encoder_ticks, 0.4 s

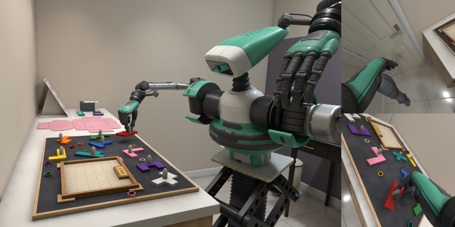R joints 91 139 -75 131 120 -55 -31, 300 -459 78, 0 0 -100, 95 30 0, 2, tips 15 35 124, 15 60 126, 6 44 68, -10 40 60, -21 40 55. L joints 108 81 -39 116 94 -109 33, 401 347 308, 0 0 -100, -100 0 0, 96, tips 15 12 123, 21 -106 124, 4 -106 125, -13 -107 122, -28 -104 102. Torso joints 157. Base. Camera 902 573 348, -63 -76 -16, -77 63 4
3085,3630,1189,3533,3408,1419,1693,2,15,35,124,15,60,126,6,44,68,-10,40,60,-21,40,55,3274,2971,1607,3364,3113,813,2424,96,15,12,123,21,-106,124,4,-106,125,-13,-107,122,-28,-104,102,157,0,0,2048

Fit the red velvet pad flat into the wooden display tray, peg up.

2953,3504,1388,3598,3288,1475,2054,0,16,47,120,17,49,122,6,44,66,-10,41,58,-21,40,53,3273,2971,1607,3364,3113,813,2424,96,15,12,123,21,-106,124,4,-106,125,-13,-107,122,-28,-104,102,157,0,0,2048
